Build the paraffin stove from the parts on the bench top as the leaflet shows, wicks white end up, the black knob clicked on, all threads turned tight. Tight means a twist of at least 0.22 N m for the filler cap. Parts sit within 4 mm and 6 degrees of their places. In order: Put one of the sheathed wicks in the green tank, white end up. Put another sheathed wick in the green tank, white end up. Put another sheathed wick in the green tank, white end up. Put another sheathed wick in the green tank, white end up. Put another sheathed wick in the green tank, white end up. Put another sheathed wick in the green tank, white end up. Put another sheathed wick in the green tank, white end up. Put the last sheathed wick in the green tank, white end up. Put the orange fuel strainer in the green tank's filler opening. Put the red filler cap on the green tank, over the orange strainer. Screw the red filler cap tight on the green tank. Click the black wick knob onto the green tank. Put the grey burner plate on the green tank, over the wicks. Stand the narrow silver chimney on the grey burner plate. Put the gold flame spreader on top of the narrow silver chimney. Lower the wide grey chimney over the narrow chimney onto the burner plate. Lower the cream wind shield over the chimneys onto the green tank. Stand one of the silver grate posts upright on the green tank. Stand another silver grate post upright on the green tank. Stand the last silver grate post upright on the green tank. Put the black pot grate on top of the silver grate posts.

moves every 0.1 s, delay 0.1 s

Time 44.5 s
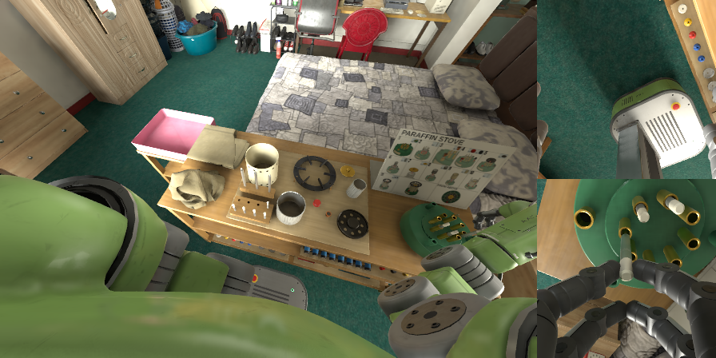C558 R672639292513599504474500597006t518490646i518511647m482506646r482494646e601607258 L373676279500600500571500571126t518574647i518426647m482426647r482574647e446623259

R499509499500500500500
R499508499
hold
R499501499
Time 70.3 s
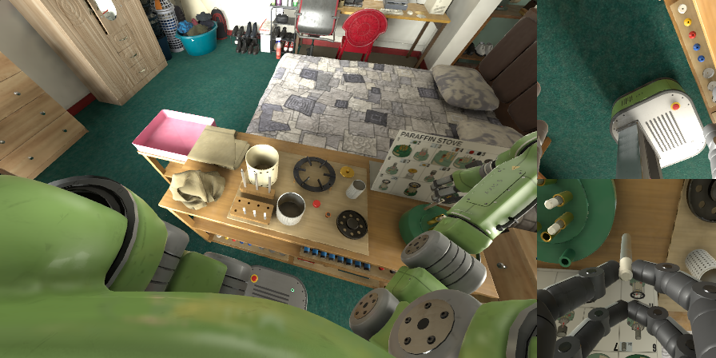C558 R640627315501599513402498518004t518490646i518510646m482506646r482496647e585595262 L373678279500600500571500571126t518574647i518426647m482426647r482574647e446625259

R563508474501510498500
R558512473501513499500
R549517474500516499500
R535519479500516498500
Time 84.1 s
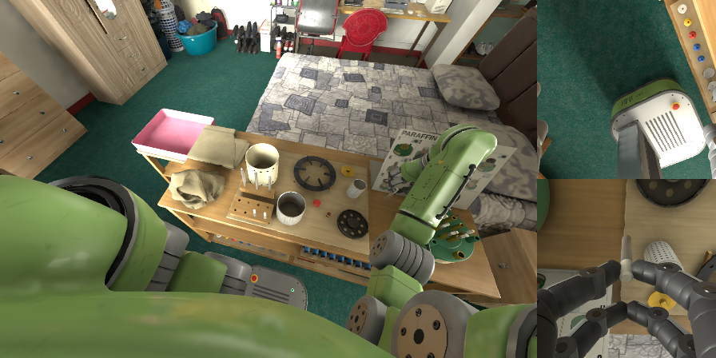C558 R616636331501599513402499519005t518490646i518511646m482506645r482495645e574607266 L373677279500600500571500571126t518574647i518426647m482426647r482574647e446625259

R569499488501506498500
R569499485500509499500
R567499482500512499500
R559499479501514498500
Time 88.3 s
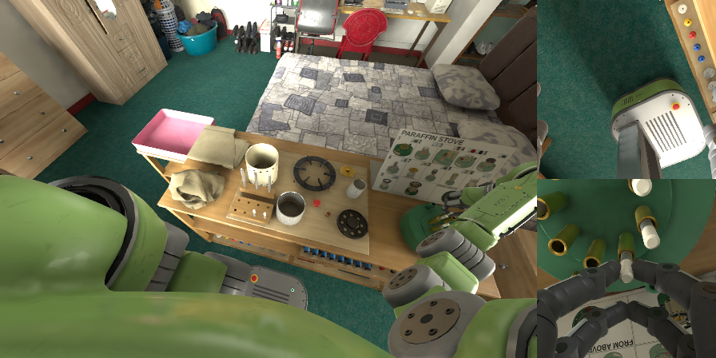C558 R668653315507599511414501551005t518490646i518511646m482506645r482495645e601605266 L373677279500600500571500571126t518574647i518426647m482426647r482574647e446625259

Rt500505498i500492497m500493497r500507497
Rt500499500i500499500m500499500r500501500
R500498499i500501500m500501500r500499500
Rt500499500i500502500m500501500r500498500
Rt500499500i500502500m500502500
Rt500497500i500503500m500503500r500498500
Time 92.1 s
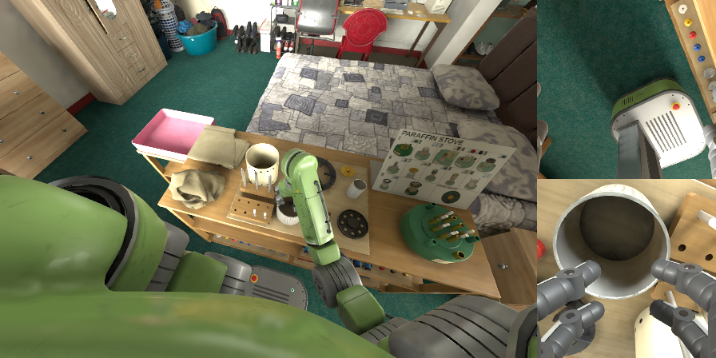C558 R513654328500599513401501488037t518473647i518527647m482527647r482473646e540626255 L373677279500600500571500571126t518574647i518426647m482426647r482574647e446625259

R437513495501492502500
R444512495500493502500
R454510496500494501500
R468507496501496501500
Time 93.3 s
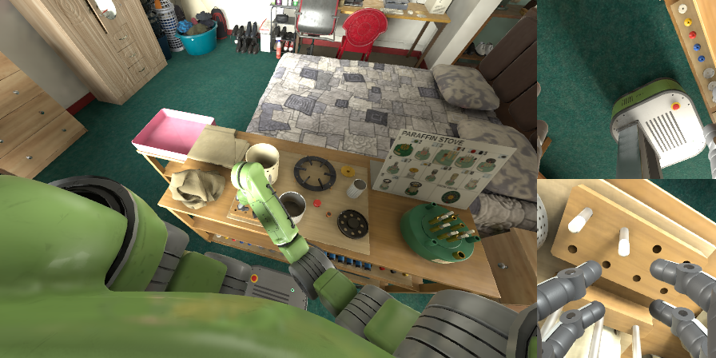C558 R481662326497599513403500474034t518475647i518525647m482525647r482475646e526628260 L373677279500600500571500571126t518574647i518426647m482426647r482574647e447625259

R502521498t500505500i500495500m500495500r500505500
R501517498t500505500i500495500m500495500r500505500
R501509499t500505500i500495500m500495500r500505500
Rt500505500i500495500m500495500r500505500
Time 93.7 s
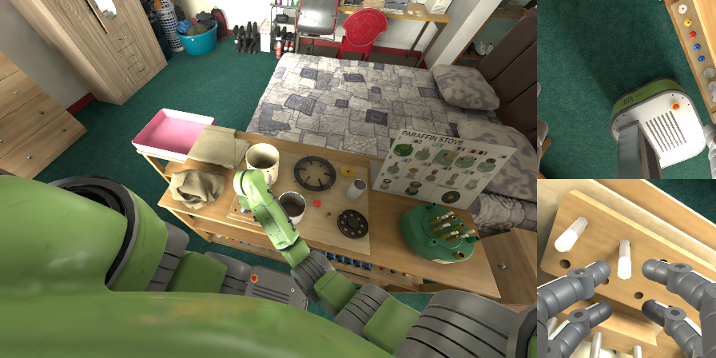C558 R481670325497599513403500474021t518482647i518519647m482519647r482481646e528631258 L373677279500600500571500571126t518574647i518426647m482426647r482574647e447625259

Rt500505500i500495500m500495500r500505500
Rt500505500i500495500m500495500r500505500
Rt500505500i500495500m500495500r500505500
Rt500505500i500495500m500495500r500505500
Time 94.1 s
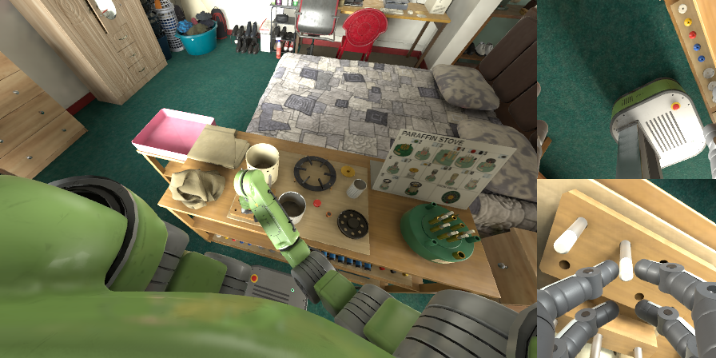C558 R481670325497599513403500474010t518488647i518513647m482514647r482486647e528631258 L373677279500600500571500571126t518574647i518426647m482426647r482574647e447625259

Rt500501500i500499500m500495500r500505500
Rt500499500m500495500r500505500
Ri500500499m500495500r500505500
Rt500502499i500498499m500497499
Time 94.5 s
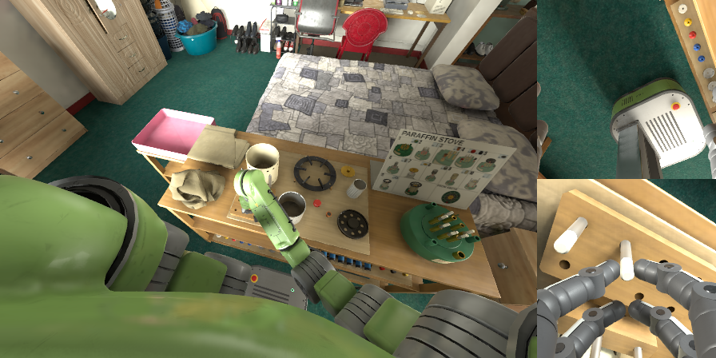C558 R481670325496599513403500474009t518488647i518513647m482508647r482492647e528631258 L373677279500600500571500571126t518574647i518426647m482426647r482574647e447625259

Rt500506498i500492497m500494497r500505497
Rt500507497i500490496m500493496r500507496
Rt500506498i500491497r500506497
Ri500491497r500506497
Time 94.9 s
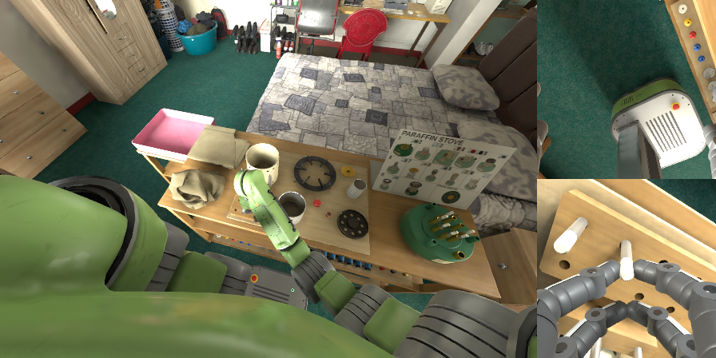C558 R481670325496599513403500474006t518490647i518511647m482506646r482494646e528631258 L373677279500600500571500571126t518574647i518426647m482426647r482574647e447625259

Rt500506498
hold
hold
R502499499
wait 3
R500488499
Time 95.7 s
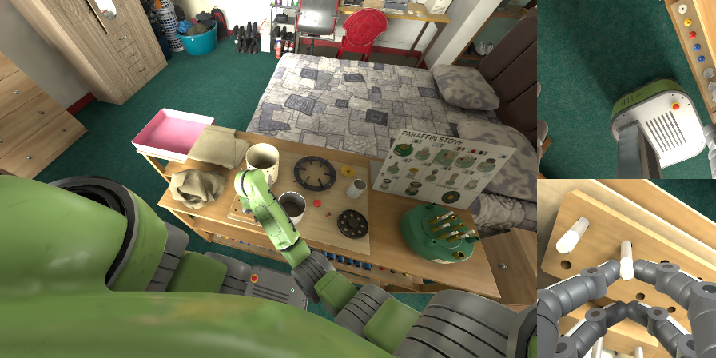C558 R481670325496599513403500474005t518490647i518511647m482506646r482494646e528631258 L373677279500600500571500571126t518574647i518426647m482426647r482574647e447625259

R501474499
R501461499i500490496m500493497r500507497
R502455499t500508497i500488495m500491496r500509496
R509453500t500509496i500487494m500490495r500510495
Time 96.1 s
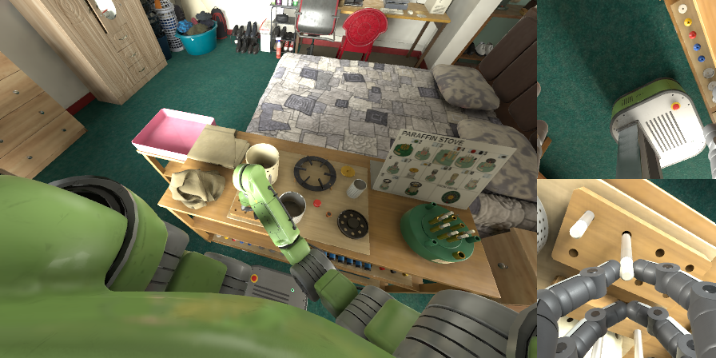C558 R482661325496599514403500474005t518490647i518511647m482506646r482494646e527629260 L373677279500600500571500571126t518574647i518426647m482426647r482574647e447625259

R520456502500501500500t500510495i500485493m500488494r500512494
R539465504500503500500t500511495i500484493m500487494r500513494
R555475506499504499500i500483492m500486493r500514493
R565482507499505499500t500511495
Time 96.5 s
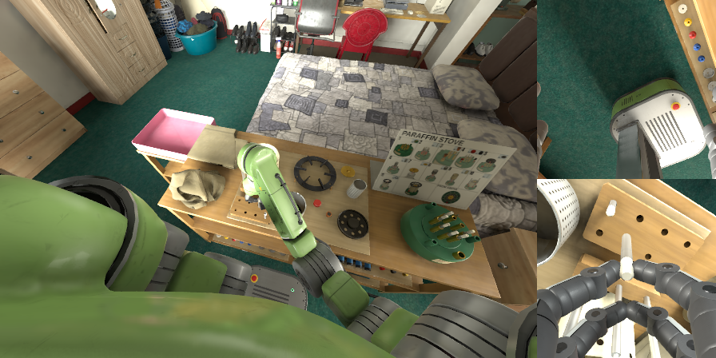C558 R490643327496599514403499476004t518491646i518511646m482505645r482494645e529619261 L373677279500600500571500571126t518574647i518426647m482426647r482574647e447625259

R567486508500505499500
R568488508500505499500
R568488508499505499500
R568488507499505499500
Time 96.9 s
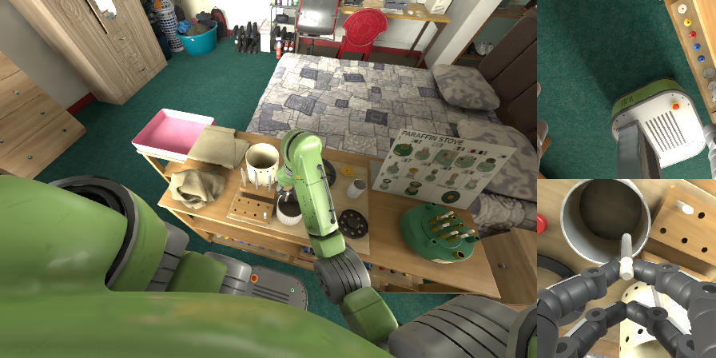C558 R514637330497599514402499482004t518491646i518511646m482505645r482494645e539612258 L373677279500600500571500571126t518574647i518426647m482426647r482574647e446625259

R569488507500505499500
R569489506500505499500
R569490504500505499500
R569491502500505499500
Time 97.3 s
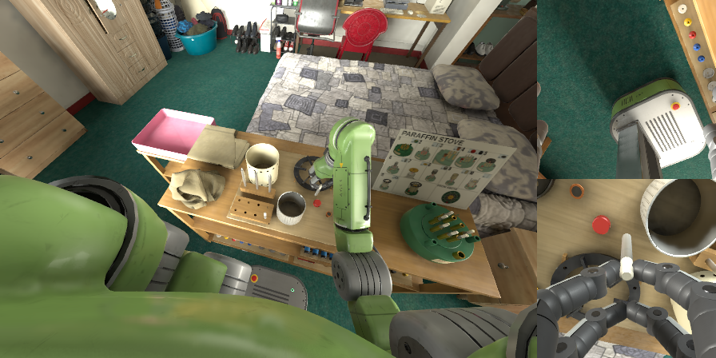C558 R546631334497599514401499490004t518491646i518511646m482505645r482494645e548607258 L373677279500600500571500571126t518574647i518426647m482426647r482574647e446625259

R570491500500505499500
R570492498500506499500e520482504 Le500501500
R570493496500506498500
R570494493501505498500
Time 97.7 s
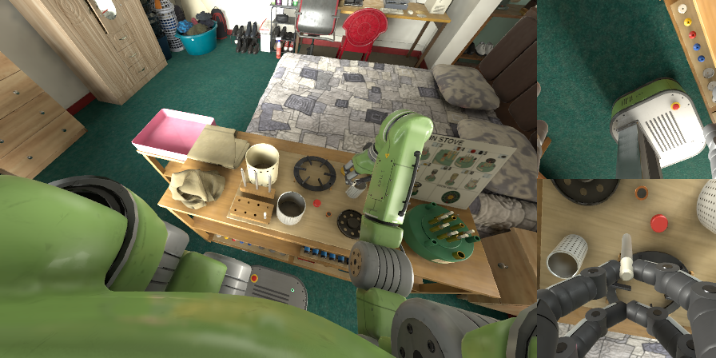C558 R571628334498599514400499496004t518491646i518511646m482505645r482494645e556601260 L373677279500600500571500571126t518574647i518426647m482426647r482574647e446625259

R570496491501505499500
R569497488500506499500
R569498486500506499500
R568499483500505499500
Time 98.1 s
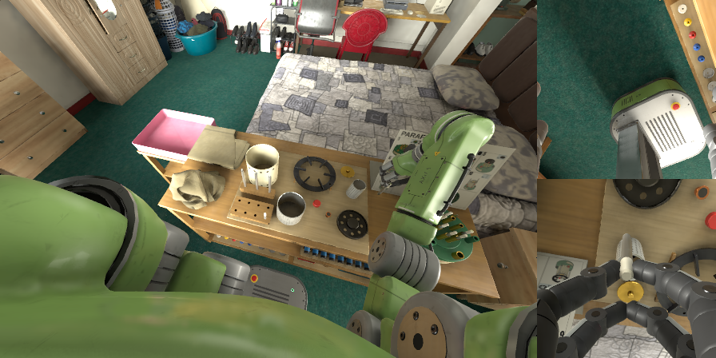C558 R600627332499599514400499504004t518491646i518511646m482505645r482494645e568598263 L373678279500600500571500571126t518574647i518426647m482426647r482574647e446626259

R567500480500505499500
R566502478500506499500
R566503476500506499500
R566503475501506498500
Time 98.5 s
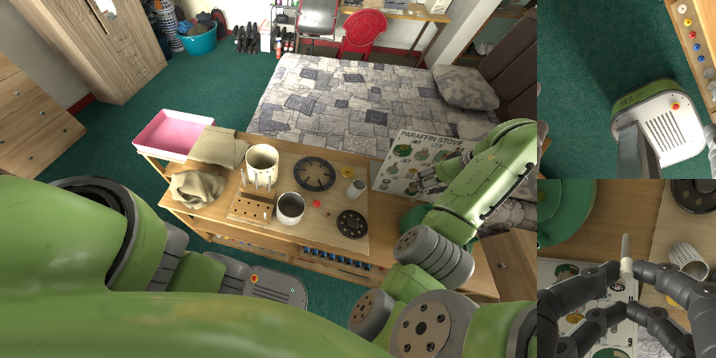C558 R628627325500599513401499511004t518491646i518511646m482505645r482494645e581595265 L373678279500600500571500571126t518574647i518426647m482426647r482574647e446626259

R566503475501506498500
R566503475500506499500
R563504476500505499500
R556509478501505498500e534488496
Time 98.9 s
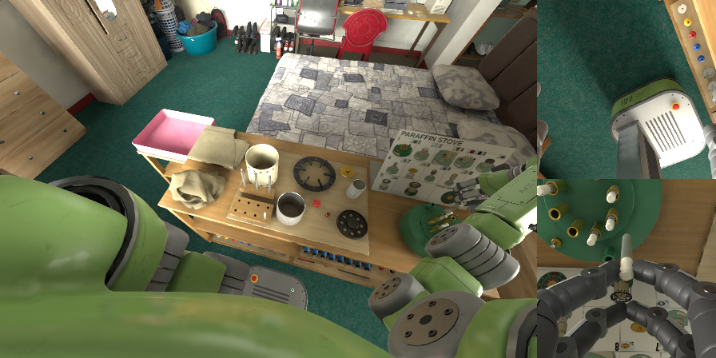C558 R660628314501599513402499520004t518491646i518511646m482505645r482494645e598591265 L373678279500600500571500571126t518574647i518426647m482426647r482574647e446626259

R545515482501505498500
R527518488
R511516494
R502510498
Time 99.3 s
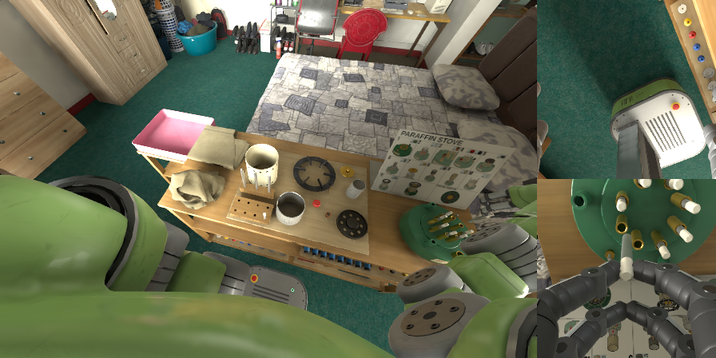C558 R678634307502599513403498526004t518491646i518511646m482505645r482494645e609586264 L372677279500600500571500571126t518574647i518426647m482426647r482574647e445626259

hold
hold
hold
hold
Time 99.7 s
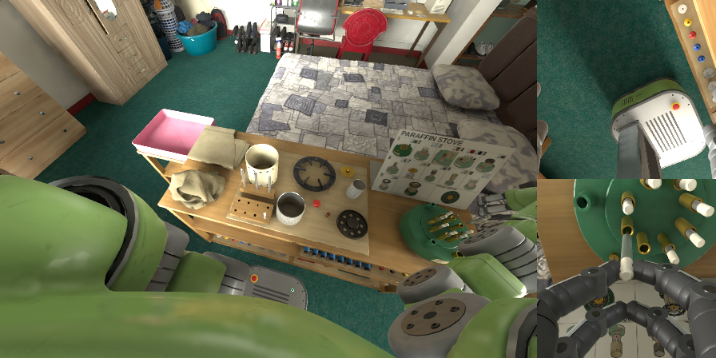C558 R679637306503599514403500526004t518491646i518511646m482505645r482494645e610588263 L373677279500600500571500571126t518574647i518426647m482426647r482574647e446626259

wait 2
R498499499
hold
R498499499
hold
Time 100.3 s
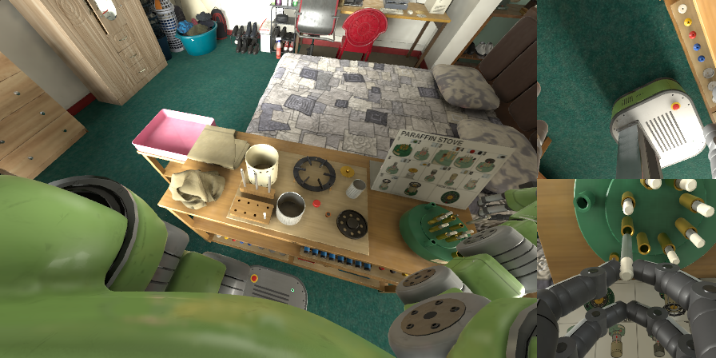C558 R679637306504599514404500526004t518491646i518511646m482505645r482494645e609589263 L373677279500600500571500571126t518574647i518426647m482426647r482574647e446626259

hold
R498505500499500499500
R498511500
R498513500
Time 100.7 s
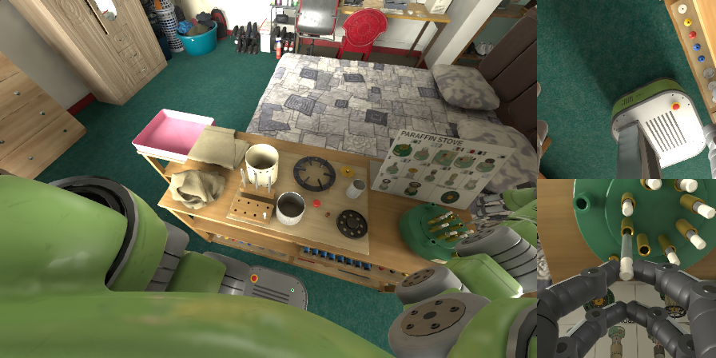C558 R679639306504599513403501526004t518491646i518511646m482505645r482494645e609589263 L373677279500600500571500571126t518574647i518426647m482426647r482574647e446626259

R499510500500500499500
R499509500
R499509499
hold
